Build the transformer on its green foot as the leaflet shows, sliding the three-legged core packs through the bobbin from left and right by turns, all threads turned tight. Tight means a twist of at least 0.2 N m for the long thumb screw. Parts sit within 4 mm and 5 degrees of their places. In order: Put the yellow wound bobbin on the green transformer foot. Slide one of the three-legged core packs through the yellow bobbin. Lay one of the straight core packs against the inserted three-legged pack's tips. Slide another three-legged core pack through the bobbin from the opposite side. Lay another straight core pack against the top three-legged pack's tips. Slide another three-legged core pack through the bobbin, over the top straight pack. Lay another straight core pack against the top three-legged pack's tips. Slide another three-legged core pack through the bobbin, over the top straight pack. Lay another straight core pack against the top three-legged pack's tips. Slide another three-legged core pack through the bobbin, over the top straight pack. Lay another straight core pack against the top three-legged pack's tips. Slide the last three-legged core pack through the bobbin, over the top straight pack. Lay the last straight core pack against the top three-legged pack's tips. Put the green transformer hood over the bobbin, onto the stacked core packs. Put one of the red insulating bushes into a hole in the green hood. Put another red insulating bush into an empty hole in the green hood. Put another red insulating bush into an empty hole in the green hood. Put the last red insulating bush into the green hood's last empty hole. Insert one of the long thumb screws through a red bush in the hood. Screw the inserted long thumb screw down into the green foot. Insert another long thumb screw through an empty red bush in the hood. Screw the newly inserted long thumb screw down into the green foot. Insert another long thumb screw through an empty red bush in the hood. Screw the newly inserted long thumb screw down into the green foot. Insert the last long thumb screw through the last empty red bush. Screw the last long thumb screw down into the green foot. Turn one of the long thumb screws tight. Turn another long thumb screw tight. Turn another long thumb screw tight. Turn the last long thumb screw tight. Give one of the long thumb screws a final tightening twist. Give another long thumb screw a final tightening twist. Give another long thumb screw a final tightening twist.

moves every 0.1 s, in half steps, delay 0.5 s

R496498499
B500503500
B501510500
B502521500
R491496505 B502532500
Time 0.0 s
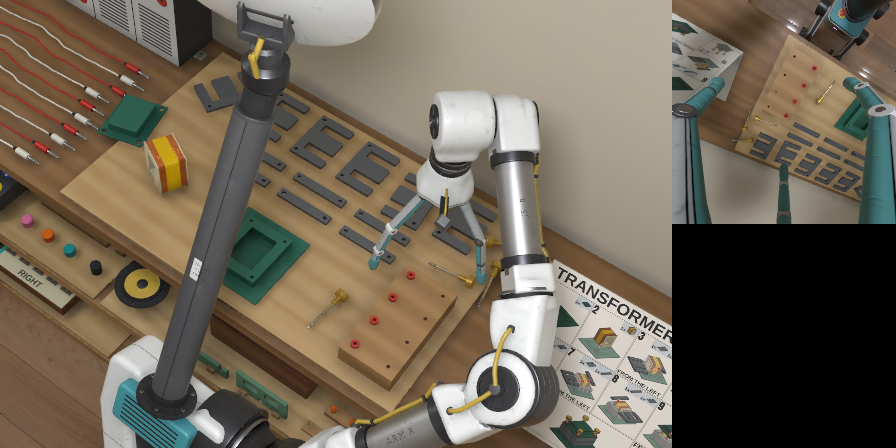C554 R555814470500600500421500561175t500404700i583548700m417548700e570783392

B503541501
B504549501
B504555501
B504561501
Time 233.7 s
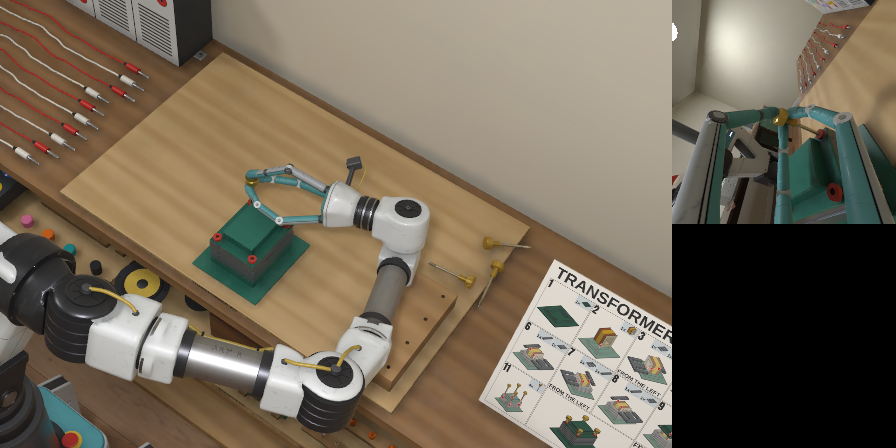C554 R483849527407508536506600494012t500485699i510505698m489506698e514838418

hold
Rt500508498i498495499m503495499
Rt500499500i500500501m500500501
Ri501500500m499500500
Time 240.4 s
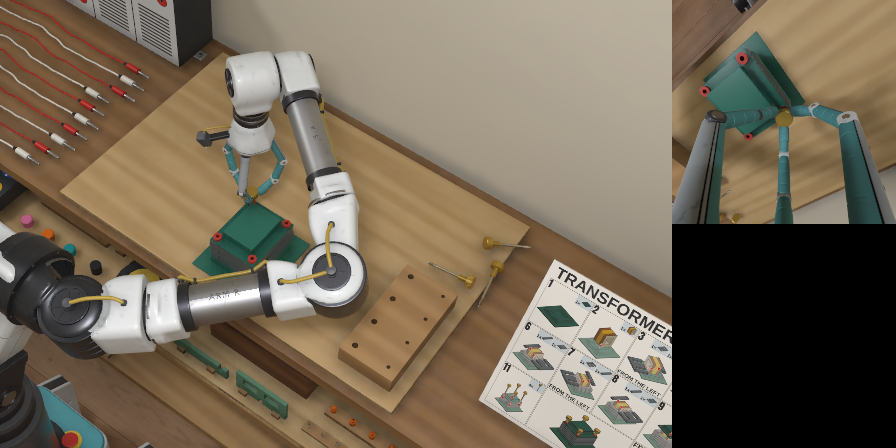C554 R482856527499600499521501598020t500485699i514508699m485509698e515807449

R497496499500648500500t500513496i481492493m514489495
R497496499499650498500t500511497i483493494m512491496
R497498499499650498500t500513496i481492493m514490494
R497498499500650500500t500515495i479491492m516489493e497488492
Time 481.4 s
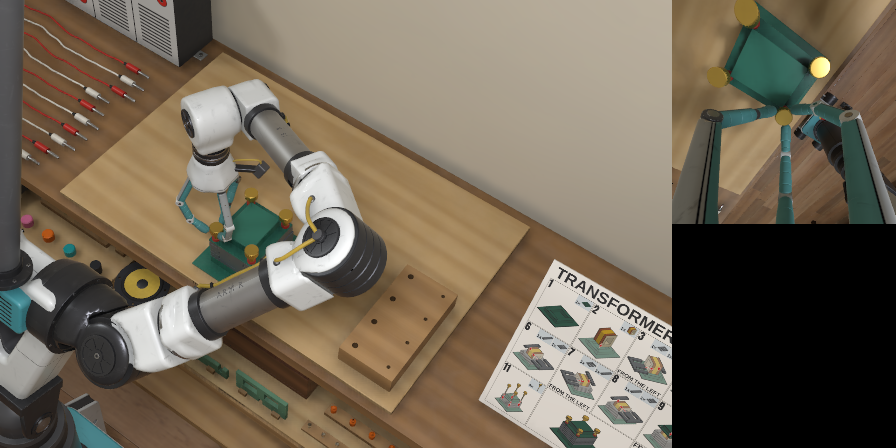C554 R468857507500600500446500416027t500480698i518509699m485512699e515768434

R503468508500498500500e501504497
R521468531500496500500e504506507
R541476558500494500500e504508524
R557486580500494500500e506514542
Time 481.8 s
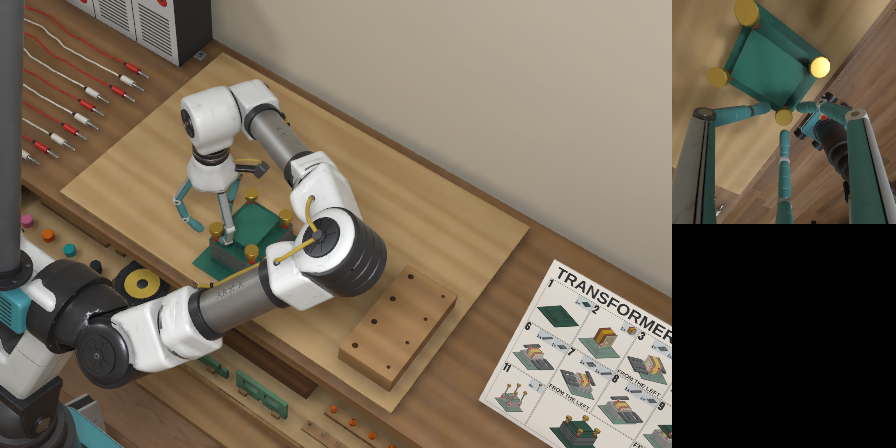C554 R468857507500600500446500416043t500472699i524513700m476515700e514768434

R563494586500492500500e506516549
R555504574e506518544
R541514558501494497500e506518538
R524522534501496497500
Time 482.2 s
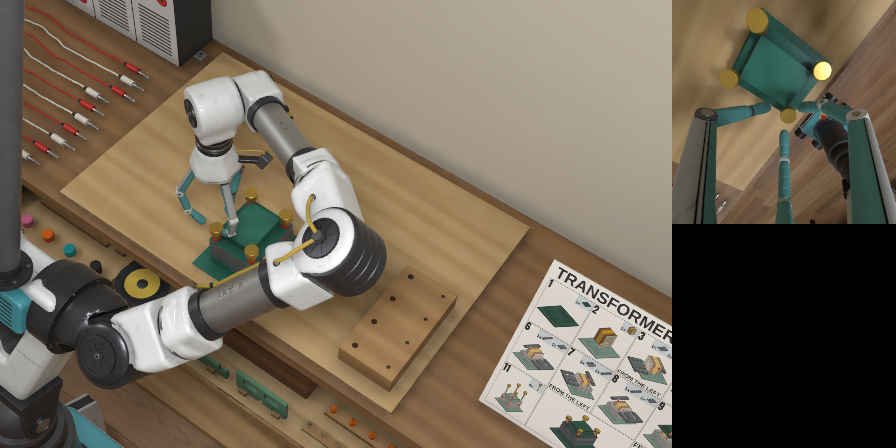C554 R471852512500600500448500415044t500472700i525514699m476515700e515768435

R510526518501496497500
R501518504
hold
hold
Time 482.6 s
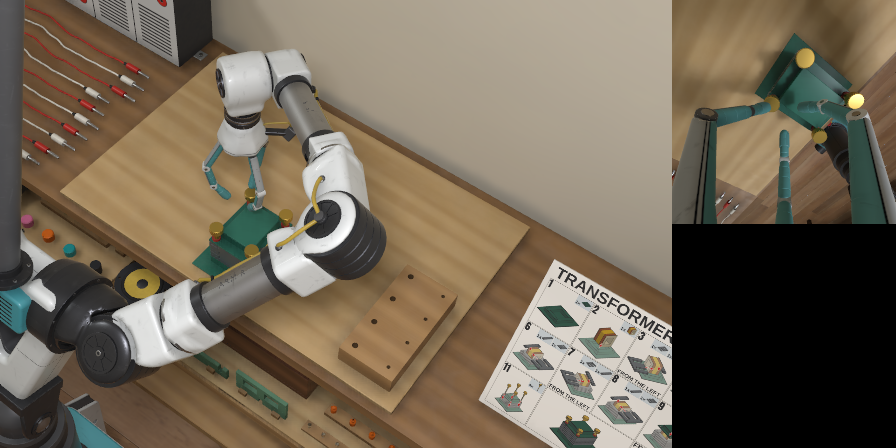C554 R481853525500600499451499413044t500472700i525514699m476515700e515770444

hold
R496500501t500503500i498499500m502498500
Rt500508500i493496500m507495500
Rt500513500i490494500m510493500
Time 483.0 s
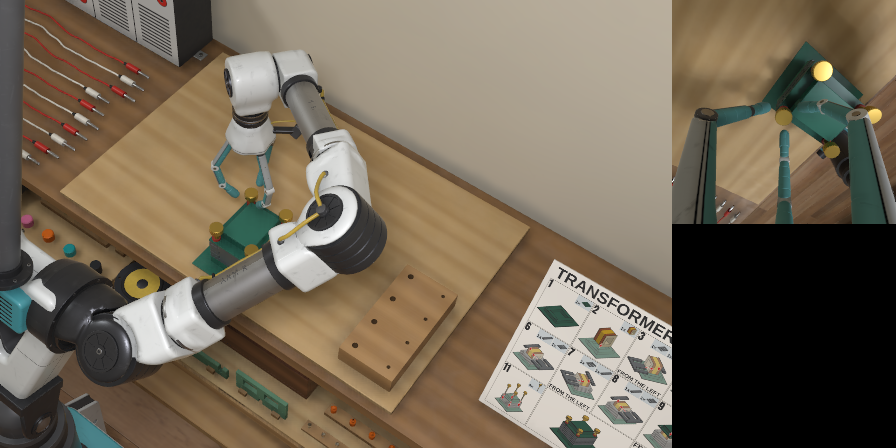C554 R483857527501600500452500412044t500472700i525514699m476515700e516772446

Rt500512500i490494500m510494500
Rt500505498i494497498m506497498
Rt500516493i481489492m520489491
Rt500529487i465480482m536479481
Rt500527488i467481483m534480482
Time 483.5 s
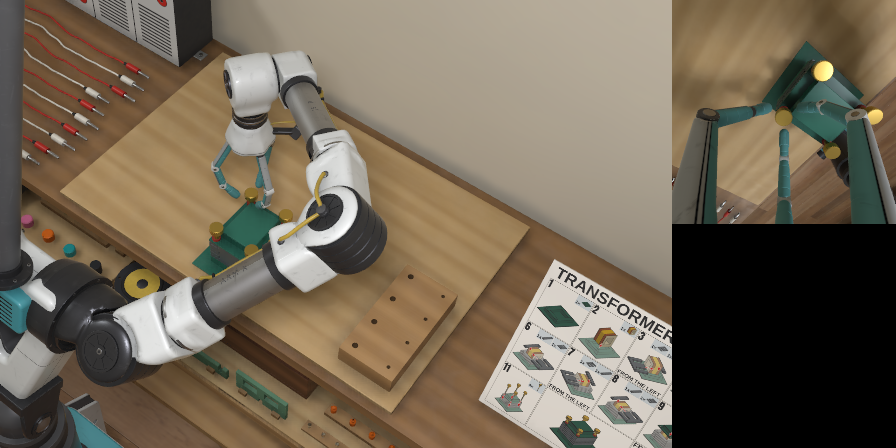C554 R483857527501600500452500412033t500478700i520512700m480511700e516772446

Rt500524490i470482485m531481484
Rt500526489i468481483m533480483
Rt500524491i469481485m531481485
Rt500526490i468481484m533480483
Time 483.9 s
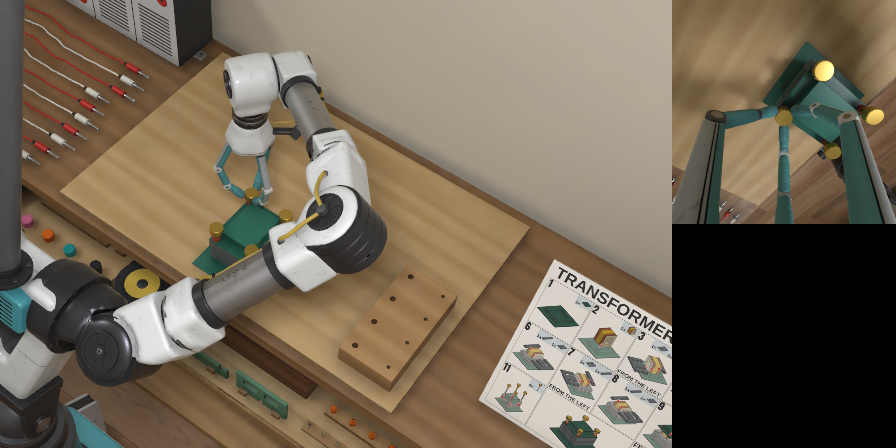C554 R483857528501600500452500412019t500484698i514508699m486508699e516772446

Rt500524491i469481485m531481485
R497496499500502500500t500526490i468481484m533480483
R497496499500514500500t500524490i469481484m531481484
R497496499500526500500t500526490i468481484m533480483
R496496499502536499500t500529488i464478480m537477480
R496496499502538499500t500524491i470483485m530480484e504506499
R497496499500528500500i469484485m529479485
R497496499500514500500i467486485m527478485
Rt500527489i462484482m531474482
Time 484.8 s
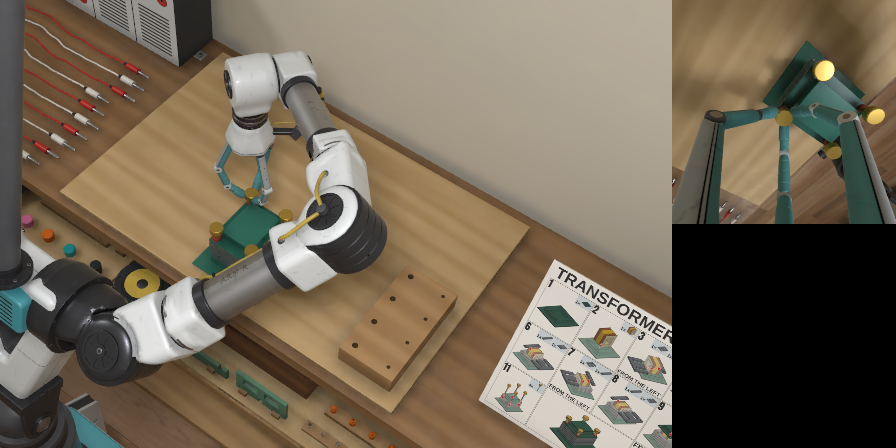C554 R483857528500600500449500414018t500485698i514508698m486508699e515771446

Rt500531487i458482478m535471478
Rt500534485i454480475m538469475
Rt500526489i464485483m530477483
Rt500509497i487495496m510491496
